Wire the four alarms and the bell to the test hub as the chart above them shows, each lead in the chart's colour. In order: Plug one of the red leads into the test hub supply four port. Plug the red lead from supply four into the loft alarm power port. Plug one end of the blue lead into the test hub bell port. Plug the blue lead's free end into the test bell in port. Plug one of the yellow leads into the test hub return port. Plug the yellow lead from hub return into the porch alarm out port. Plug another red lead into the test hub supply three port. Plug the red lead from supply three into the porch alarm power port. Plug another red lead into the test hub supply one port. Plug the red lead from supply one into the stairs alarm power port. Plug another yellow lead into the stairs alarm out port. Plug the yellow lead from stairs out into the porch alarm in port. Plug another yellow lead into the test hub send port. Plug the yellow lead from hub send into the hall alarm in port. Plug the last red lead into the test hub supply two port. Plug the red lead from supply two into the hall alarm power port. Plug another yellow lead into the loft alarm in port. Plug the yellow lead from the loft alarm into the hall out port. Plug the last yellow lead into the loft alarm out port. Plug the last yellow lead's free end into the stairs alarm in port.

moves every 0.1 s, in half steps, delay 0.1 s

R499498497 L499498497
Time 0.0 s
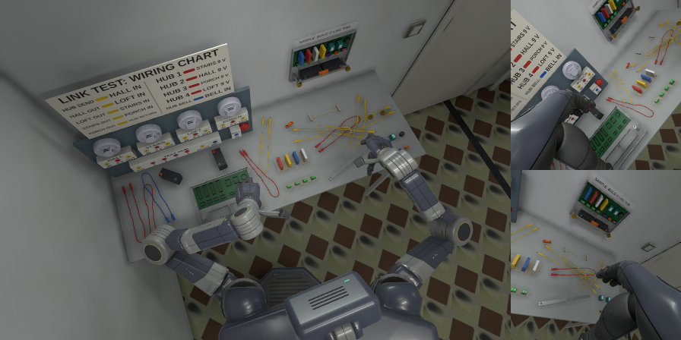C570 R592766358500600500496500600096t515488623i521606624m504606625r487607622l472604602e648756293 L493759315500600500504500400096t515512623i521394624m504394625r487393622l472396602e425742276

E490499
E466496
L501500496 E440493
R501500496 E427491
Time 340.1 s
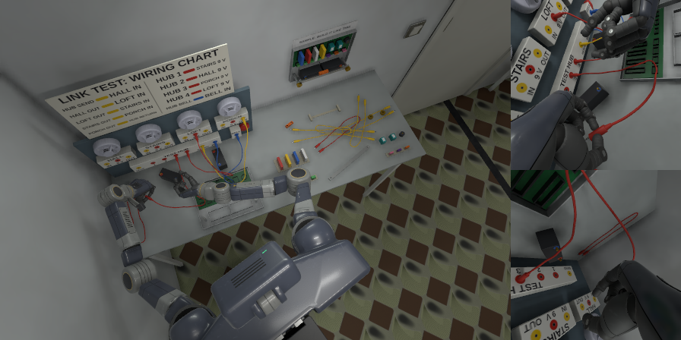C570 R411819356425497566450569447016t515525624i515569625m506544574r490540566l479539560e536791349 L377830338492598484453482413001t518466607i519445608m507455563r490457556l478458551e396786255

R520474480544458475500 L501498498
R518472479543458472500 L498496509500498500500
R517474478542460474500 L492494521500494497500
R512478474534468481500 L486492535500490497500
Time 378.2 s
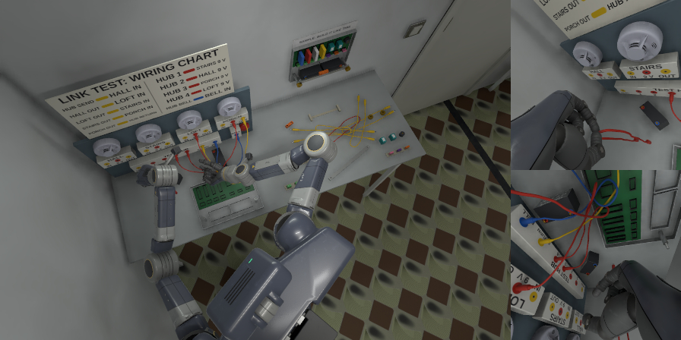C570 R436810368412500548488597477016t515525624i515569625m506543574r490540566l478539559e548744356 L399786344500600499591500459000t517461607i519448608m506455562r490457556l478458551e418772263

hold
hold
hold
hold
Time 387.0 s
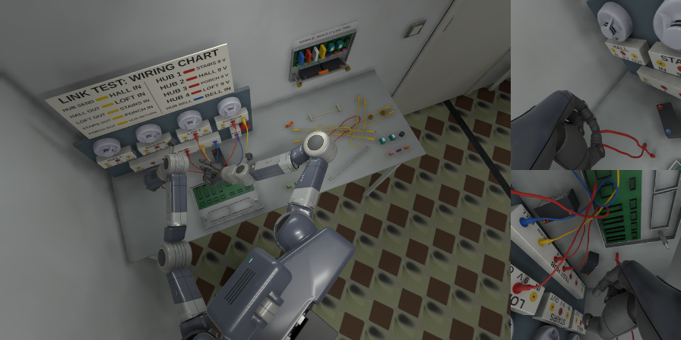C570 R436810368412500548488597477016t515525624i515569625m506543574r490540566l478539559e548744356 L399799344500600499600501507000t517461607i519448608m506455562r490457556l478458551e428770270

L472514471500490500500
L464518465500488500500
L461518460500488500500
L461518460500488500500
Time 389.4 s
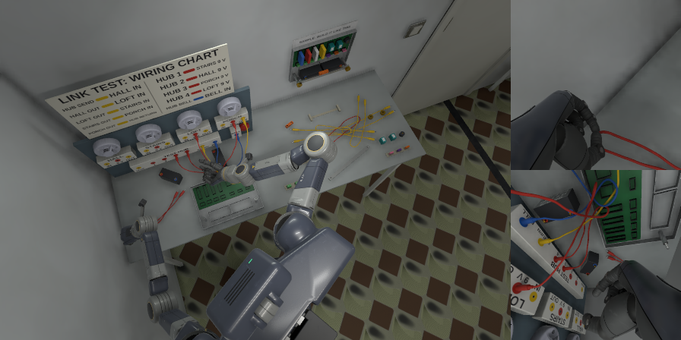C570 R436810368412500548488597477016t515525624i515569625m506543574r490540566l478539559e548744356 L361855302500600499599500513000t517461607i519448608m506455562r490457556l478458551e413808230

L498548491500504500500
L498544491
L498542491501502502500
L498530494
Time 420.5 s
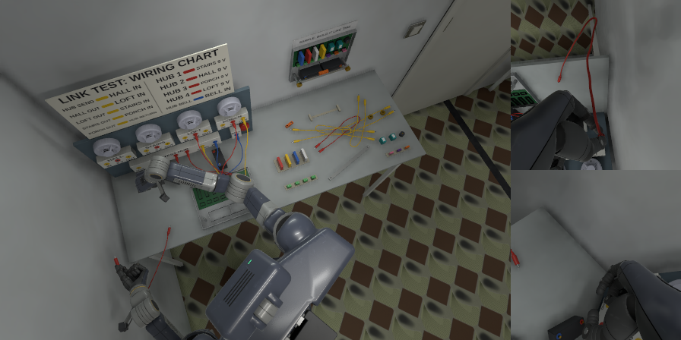C570 R388813344507596526406515468012t517527606i518566608m506543574r490540566l479539559e479788335 L371800264422500562484403480000t515463625i516446626m507455564r490457556l478458551e440825185

R509562444487526506500t501506498i501494498m500500498r500500499l500500499e524552481
R509574434486530508500t500499500i500499500m500500501r500500501l500500501
R511576433485530510500t500499501i500502501m500500501
R509578431483530508500
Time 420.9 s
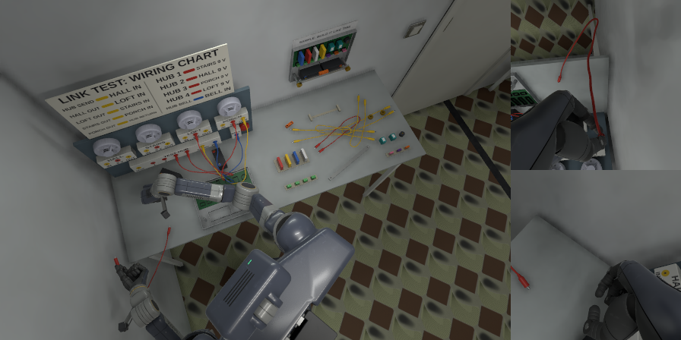C570 R390829330505599513401507489007t518531606i518562607m506543573r490540566l478539559e486803329 L371800264422500562484403480000t515463625i516446626m507455564r490457556l478458551e439825185

R511578433483530508500
R510578439486528508500
R509578450489524506500
R507574467494516505500 L503500500
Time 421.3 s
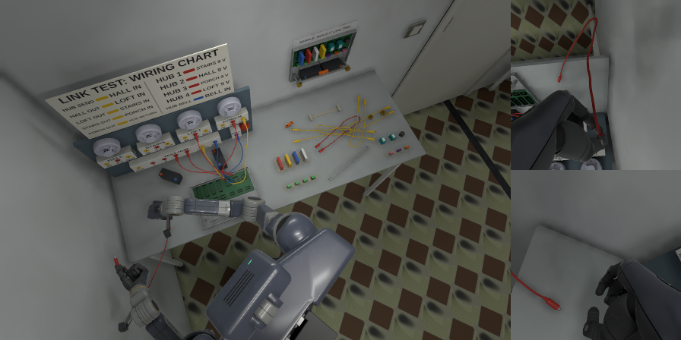C570 R391847316501600502400501510010t518530607i518565608m506544574r490540566l478539559e492814319 L371800263422500562484403480000t515463625i516446626m507455564r490457556l478458551e439825185

R505566483497508502500
R504548492
R503530498498500501500
R503514500
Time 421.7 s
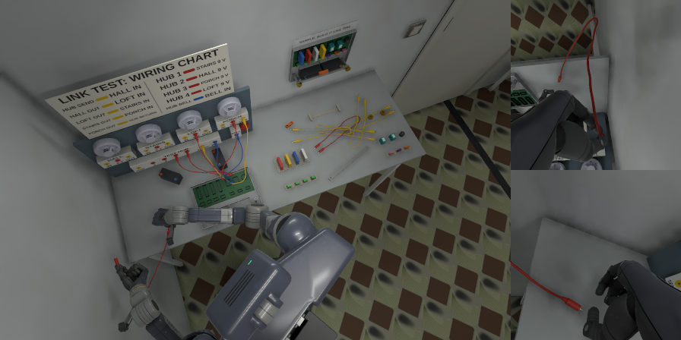C570 R392858314500600500401500513010t518530607i518565608m506544574r490540566l478539559e495818316 L371800264422500562484403480000t515463625i516446626m507455564r490457556l478458551e439825185

hold
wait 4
R501498502
hold
hold
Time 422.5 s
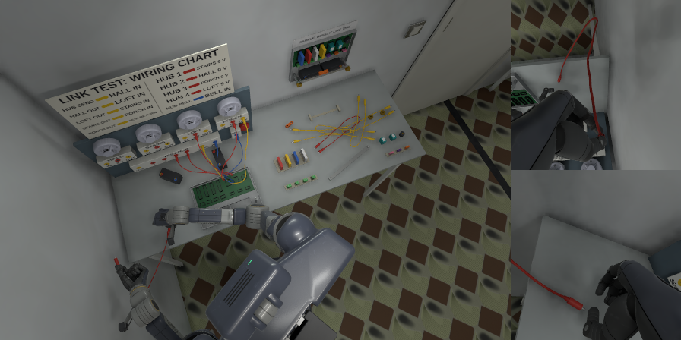C570 R392859314500600500401500513010t518530607i518565608m506544574r490540566l478539559e495818316 L371800264422500562484403480000t515463625i516446626m507455564r490457556l478458551e440825185

R502498499
hold
R503502498
R501510494
R500524490
R500534487
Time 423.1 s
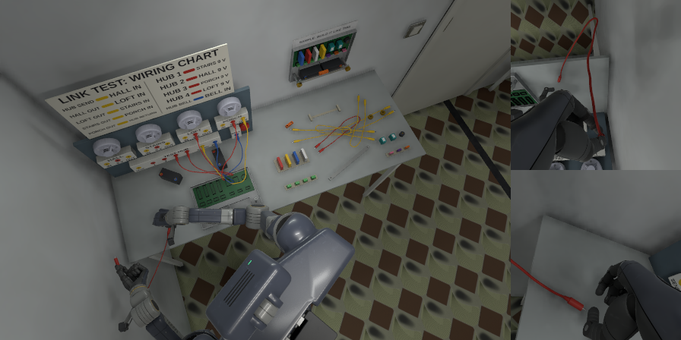C570 R391861313500600500401500513010t518530607i518565608m506544574r490540566l478539559e495818315 L371800264422500562484403480000t515463625i516446626m507455564r490457556l478458551e440825185

R500538487
R501536492
R503530498
R503520500
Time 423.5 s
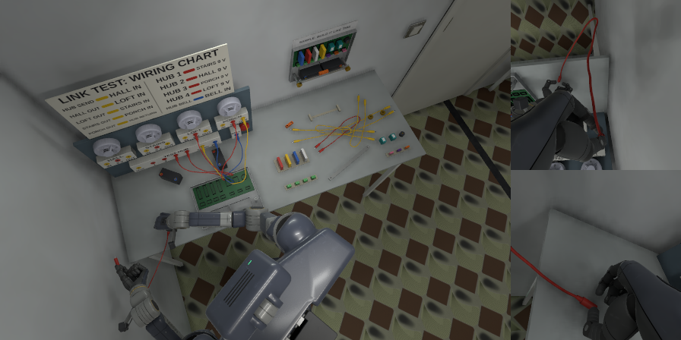C570 R391869311500600500401500513010t518530607i518565608m506544574r490540566l478539559e495819313 L371800264422500562484403480000t515463625i516446626m507455564r490457556l478458551e439825185

R503510500
hold
hold
R502498499
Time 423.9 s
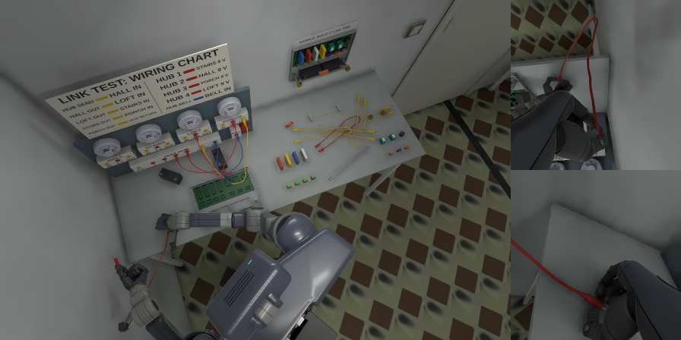C570 R391871311500600500401500513010t518530607i518565608m506544574r490540566l478539559e495819313 L371800264422500562484403480000t515463625i516446626m507455564r490457556l478458551e440825185

hold
Rt500505500i500495500
hold
Ri500495500
Ri501495500
Rt500501500i501495500
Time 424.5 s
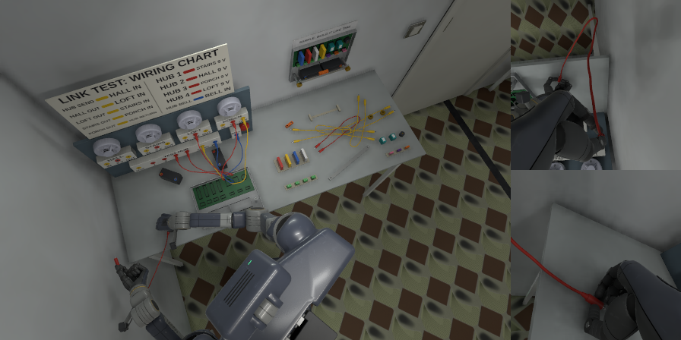C570 R391871311500600500401500513003t518534607i518560608m506544574r490540566l478539559e495819313 L371800264422500562484403480000t515463625i516446626m507455564r490457556l478458551e440825185

Rt500501500i501495500
Rt500500498i500498498
Rt501506496i501494496m500500497r500500497l501500498
Rt502511493i502490493
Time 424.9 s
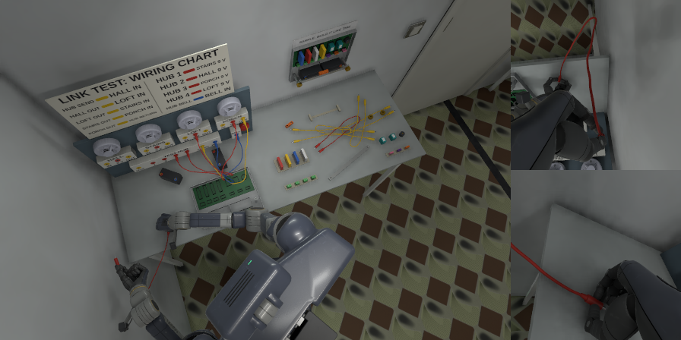C570 R391871311500600500401500513001t518534607i519557609m506544574r490540566l478539559e495819313 L371800264422500562484403480000t515463625i516446626m507455564r490457556l478458551e440825185

Rt501512494m500500497r500500497l501501497
R503496500t501513494i502488493m500500497r500500497l501501497
R503490500m500500497
R502478499i502487493m500500497r500500497l500500498
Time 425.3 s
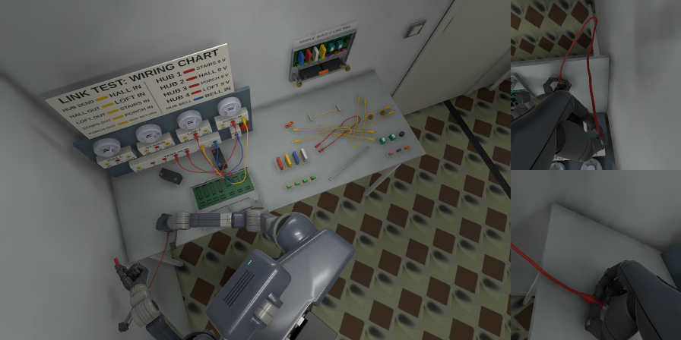C570 R391871311500600500401500513000t518535606i519557608m506544570r490540562l479540556e495819313 L371800264422500562484403480000t515463625i516446626m507455564r490457556l478458551e440825185

R502462496m500500497r500500497l500500498e496494511
R502446493e496492514
R504430492m500500497r500501497l500501498
R508416494
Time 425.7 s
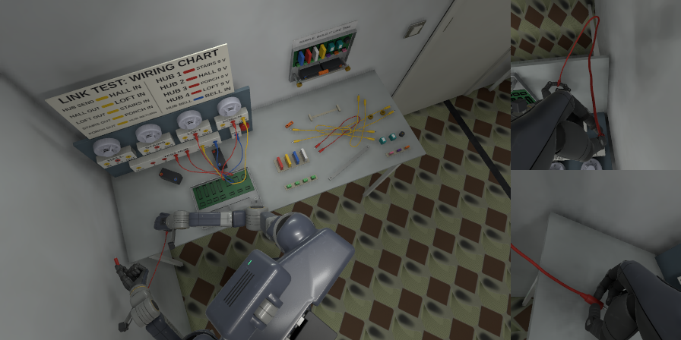C570 R391861310500600500401500513000t518535606i518556608m507544566r490540559l479540553e495818315 L371800264422500562484403480000t515463625i516446626m507455564r490457556l478458551e439825185

R512404499
R514398502i503487492m500501498r500501499l500501498 L504494502
R517396505 L507486505
R519394505 L510474513
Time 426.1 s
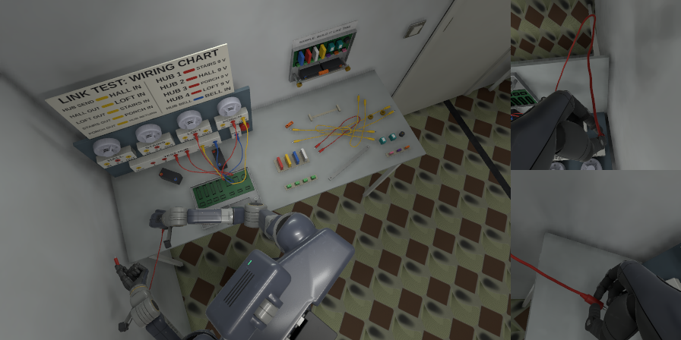C570 R393843310500600500401500513000t518535606i518556608m507544564r490541557l478541552e493816317 L371800264422500562484403480000t515463625i516446626m507455564r490457556l478458551e439825185

R519392505r500501499e474466528 L514462524
R521394507e472462530 L521458537500502500500
R525400509e474462528 L531466552500504500500
R540414515500496497500 L539478569500508500500
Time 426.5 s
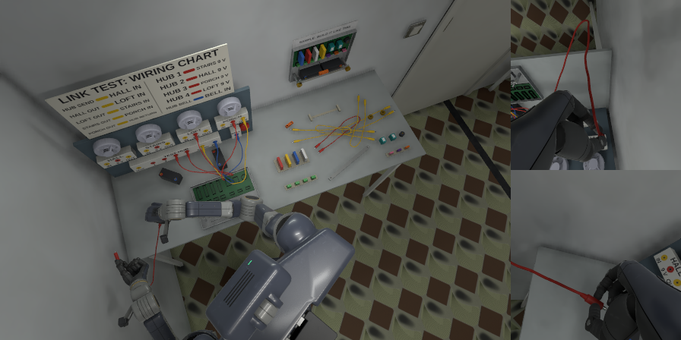C570 R397817311500600500401500513000t518535606i518556608m507545563r490542556l478542551e486807324 L375792270422500563483403480000t515463625i516446626m507455564r490457556l478458551e422819187

R562434520501492494500 L545488582501510502500
R580452526499490493500 L551494590501512502500
R592462532498490491500 L552496591500512500500
R599470534500488490500 L550496593500512500500
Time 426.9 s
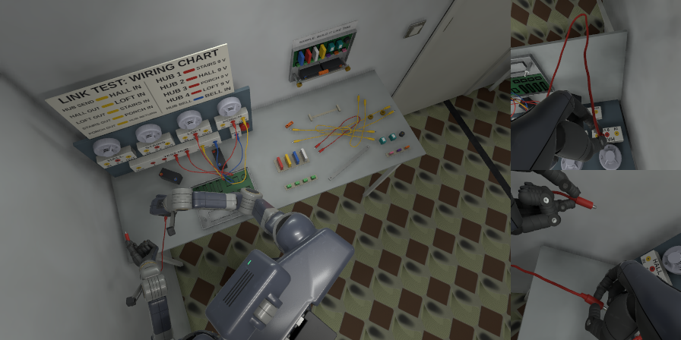C570 R409804315502600501400502509000t518535606i518556608m507545563r490542556l478542551e488805328 L383790287426500568482403481000t515463625i516446626m507455564r490457556l478458551e414815196

R599472534500486490500e541492536 L549496591501512502500
R597470533499486488500e553476557 L549498588500512500500
R599470531499488488500e565464566 L549498588500514500500
R597472533500488490500e574460564 L549496588500514500500
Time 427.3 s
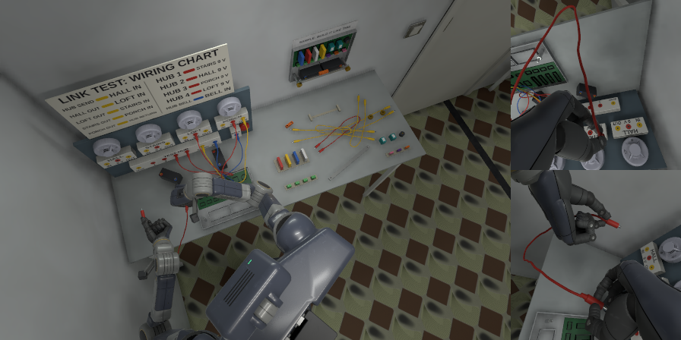C570 R433797323510599501401510498000t518535606i518556608m507545563r490542556l478542551e502802340 L395790310433501575480403483000t515463625i516446626m507455564r490457556l478458551e407807216

R593472531500488490500e580456559 L547496585500512500500
R578476525498490491500e573458547 L539498569501510502500
R554484516498492494500e558466531 L525498544501508502500
R528492506499496496500e535476518 L513498520
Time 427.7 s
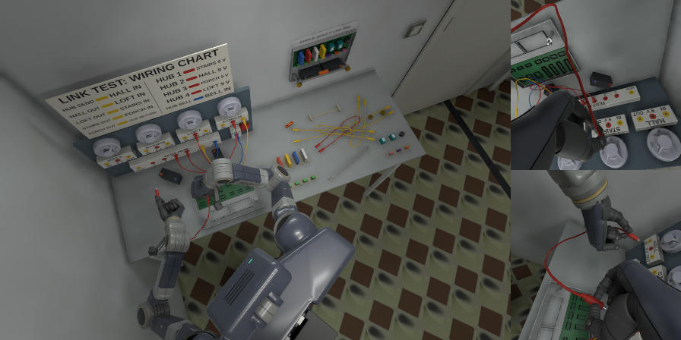C570 R452792330516599502402516490000t518535606i518556608m507545563r490542556l478542551e517794350 L405789328439500580480403485000t515463625i516446626m507455564r490457556l478458551e406802228

R510496500 L504498505
hold
R499498496
hold
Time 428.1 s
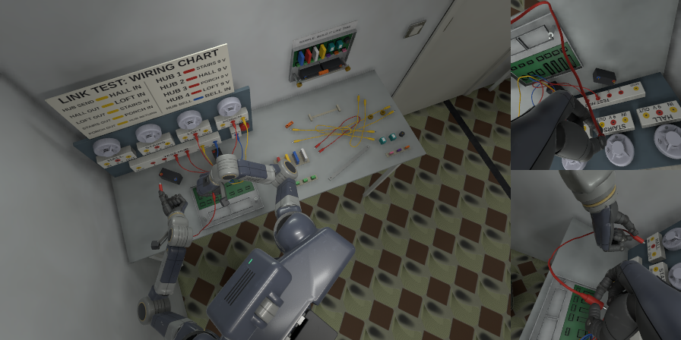C570 R454791331517599502402517489000t518535606i518556608m507545563r490542556l478542551e519792351 L406789330440500580480403485000t515463625i516446626m507455564r490457556l478458551e406802229

hold
hold
hold
L500498497
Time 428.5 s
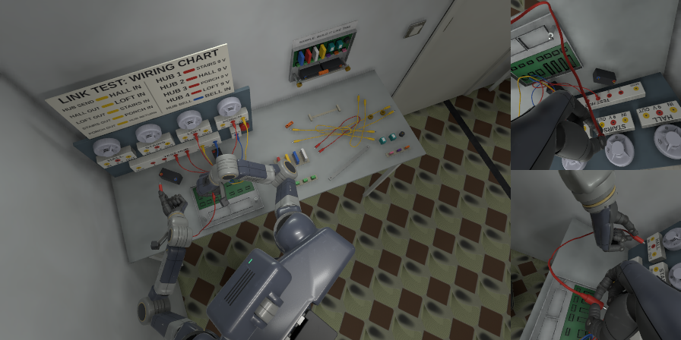C570 R454791331517598502402517489000t518535606i519556608m507545563r490542556l478542551e519792351 L406789330440500580480403485000t515463625i516446626m507455564r490457556l478458551e406802229

hold
B502500494
B505500481
B509501466
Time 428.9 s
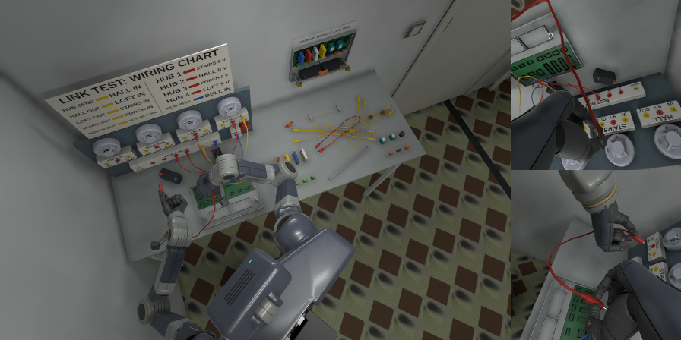C570 R454791331517598502402517490000t518535606i519556608m507545563r490542556l478542551e520792351 L406789330441500581479403485000t515463625i516446626m507455564r490457556l478458551e406802230

B512501454
B514500444
B517500435
B518501430
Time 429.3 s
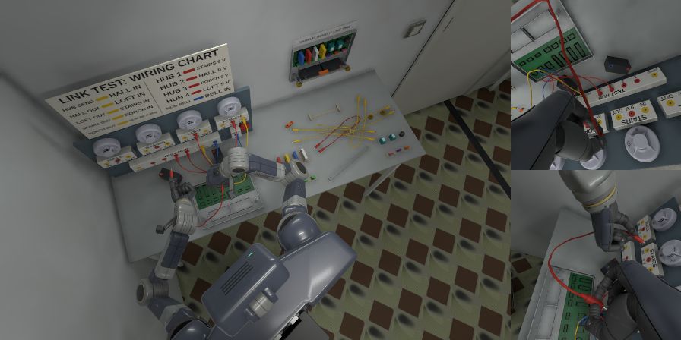C570 R466791342517598499402517505000t518535606i519556608m507545563r490542556l478542551e536792351 L418789349455500589477403488000t515463625i516446626m507455564r490457556l478458551e402802253

B518501428
B518500430
B517500434
B515501441
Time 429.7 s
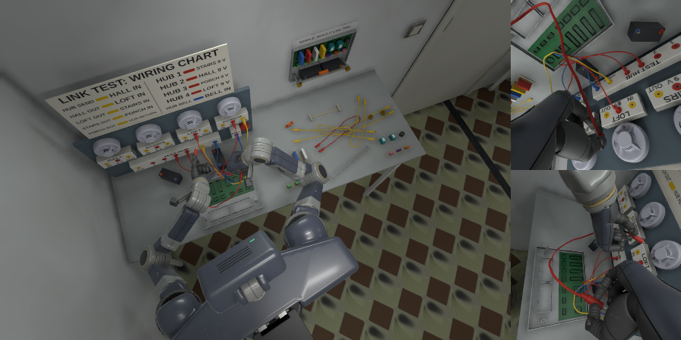C570 R484791354517598495405517527000t518535606i519556608m507545563r490542556l478542551e555792348 L439789371475500597475403494000t515463625i516446626m507455564r490457556l478458551e403802280

B513501450
Rt501512494i503487491r499501500 B510500463
B506500477
B502500490
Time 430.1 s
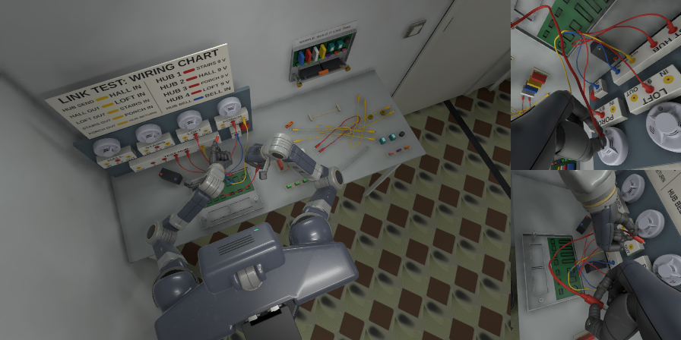C570 R498791359516599493410517539000t518535606i519556608m507545563r490543556l478542551e565792344 L455789382488500599475403497000t515463625i516446626m507455564r490457556l478458551e406802295

hold
hold
hold
hold
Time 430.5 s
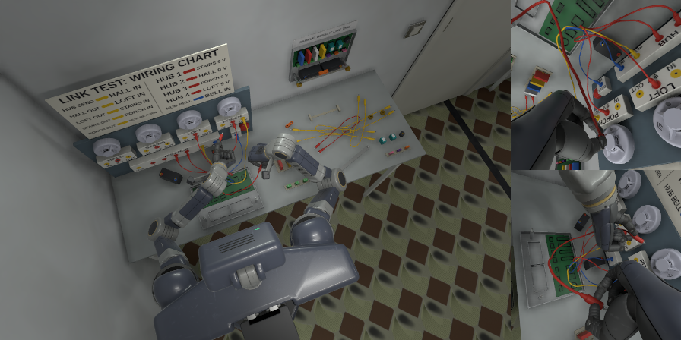C570 R499791359516599493410517540000t518535606i519556608m507545563r490543556l478542551e565792344 L457789382489500599475403497000t515463625i516446626m507455564r490457556l478458551e406802296

hold
hold
hold
hold
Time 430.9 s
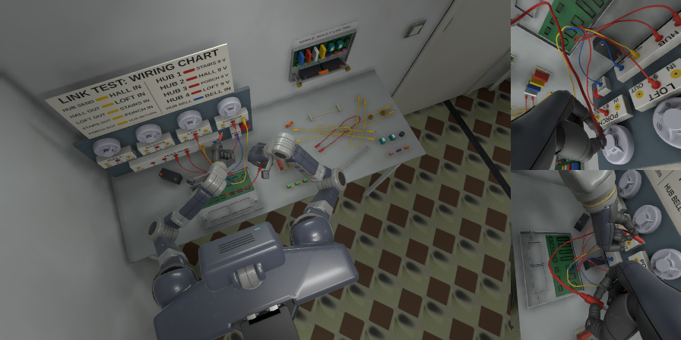C570 R498791359516598493410517540000t518535606i519556608m507545563r490543556l478542551e565792344 L456789383489500599475403497000t515463625i516446626m507455564r490457556l478458551e406802296

hold
hold
hold
hold
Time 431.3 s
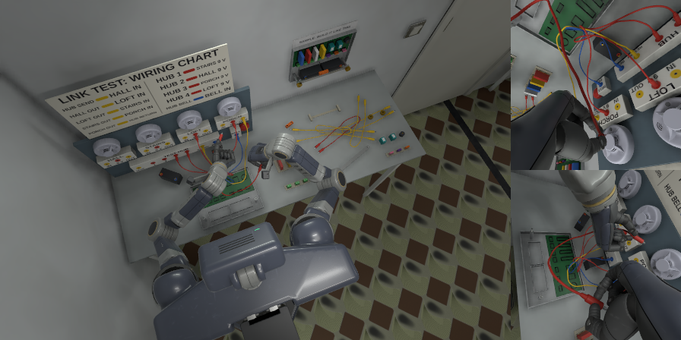C570 R498791359516598493410517540000t518535606i519556608m507545563r490543556l478542551e565792344 L456789383489500599475403497000t515463625i516446626m507455564r490457556l478458551e406802296

hold
hold
hold
hold
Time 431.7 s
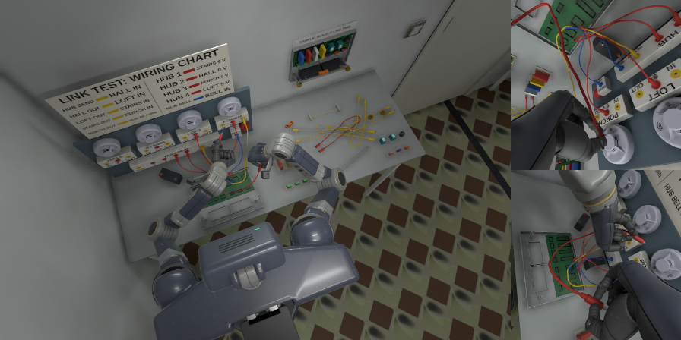C570 R498791359516598493410517540000t518535606i519556608m507545563r490543556l478542551e565792344 L456789383489500599475403497000t515463625i516446626m507455564r490457556l478458551e406802296

hold
hold
L488508491500498494500
L472520485499494485500
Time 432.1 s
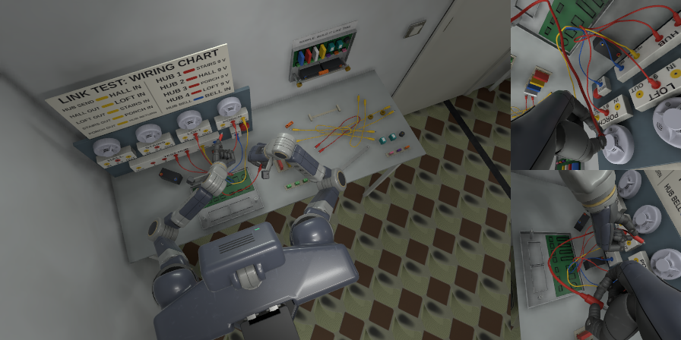C570 R498791359516598493410517540000t518535606i519556608m507545563r490543556l478542551e565792344 L456789383489500599475403497000t515463625i516446626m507455564r490457556l478458551e406802296

L450536474499490474500
R495500496 L432550465501486464500
R484506498e503492503 L423558461501484458500
R470516499e508482507 L421562461501484458500
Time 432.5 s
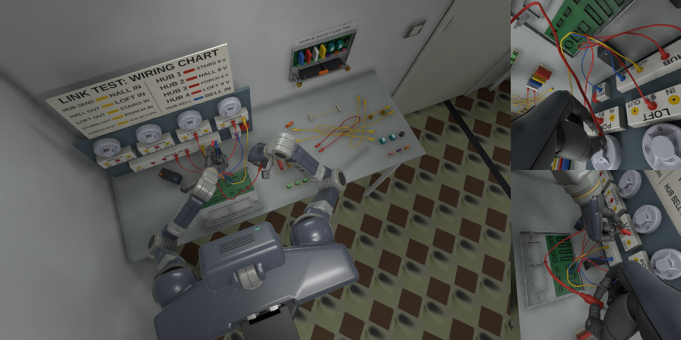C570 R498792359516599493410517540000t518535606i519556608m507545563r490543556l478542551e565792344 L444799377481504598454412494000t515463625i516446626m507455564r490457556l478458551e405816275

R447530503e503474514 L421562461500484457500
R427542506e478486517 L421562461500484455500
R414548507e455502517 L420560463502484456500
R407552507 L418560462500482457500
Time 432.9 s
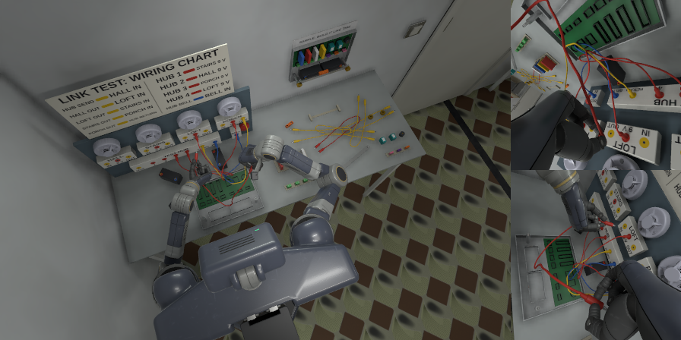C570 R485799361516598493410518540000t518535606i519556608m507545563r490543556l478542551e561789347 L426813369472511595428432487000t515463625i516446626m507455564r490457556l478458551e417827251

R406554509 L418560462500482457500
R407554507 L419562460500484457500
R407552507 L419562460500484457500
R407552507 L420562463500484457500
